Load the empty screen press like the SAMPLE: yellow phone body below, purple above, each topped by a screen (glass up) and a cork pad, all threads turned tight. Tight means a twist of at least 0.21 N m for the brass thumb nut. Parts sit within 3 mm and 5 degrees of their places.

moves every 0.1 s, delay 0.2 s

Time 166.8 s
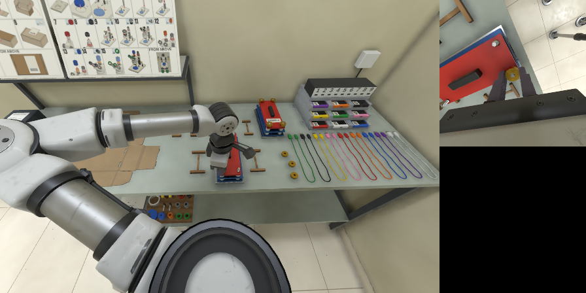C550 R502624326501600500479501402026e423549285 E500550

R500500499500541500500
R500500499500551500500e497516503
R500500499500553500500
R500500499500553500500
R500500499500553500500
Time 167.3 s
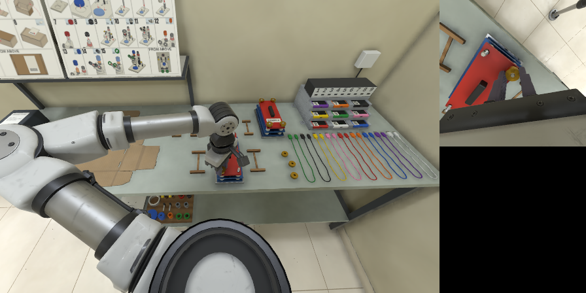C550 R502624326501600500427500432025e422555286 E500550

R500500499500553500500
R500500499500553500500
R500500499500553500500e496516501
R500500499500553499500
R499500499500553500500
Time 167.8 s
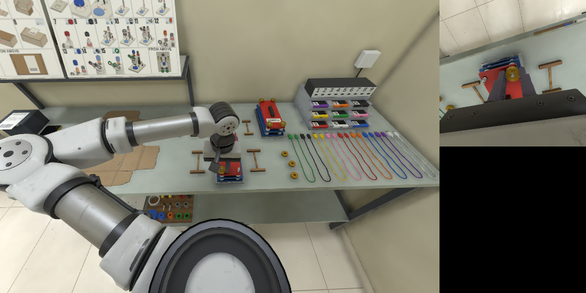C550 R502624326500600500402500522025e421561287 E500550

R499500499500553500500
R499500499500553500500
R499500499500553500500
R499500499500553500500
R499500500500553500500
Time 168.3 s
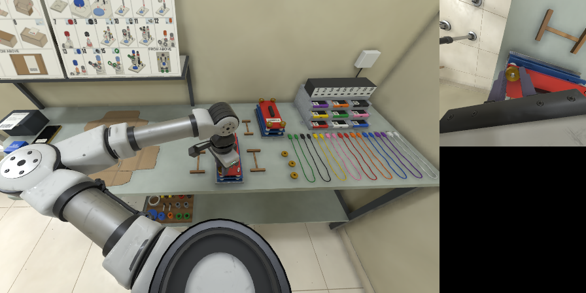C550 R502624326501600501464499593025e420567288 E500550

R499500500500553500500
R499500500500553500500e501511502
R499500500500553500500
R499500500500553500500
R499500500500553500500
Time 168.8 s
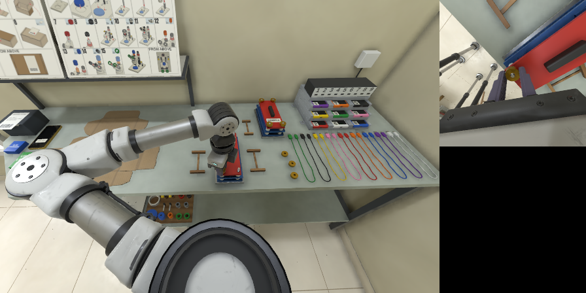C550 R502624326501600500557499582025e420572288 E500550

R500500500501552500500
R500500500501552500500
R500500500500552500500
R500500500500552500500e501509501
R500500500500553500500
